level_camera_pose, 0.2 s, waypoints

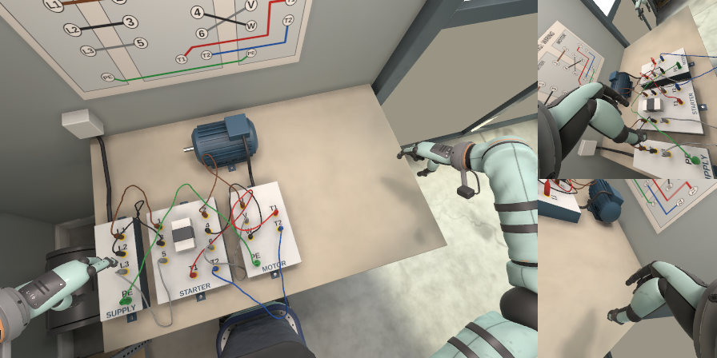R 410 608 262, 0 100 -1, -69 0 72, 36, tips 13 6 105, 13 72 106, 5 36 63. L -259 484 -16, 0 100 0, -59 0 -81, 35, tips 13 -6 104, 13 -72 106, 6 -37 62. Base. Camera 781, 6 94 33, 100 -6 0
R602652316500600499431500572036t500500500i500500500m500500500 L435621246500600500441500419035t500500500i500500500m500500500 B500500500

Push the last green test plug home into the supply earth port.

R603652315500600500431500572035t500501500 L435621246501600500441501420035
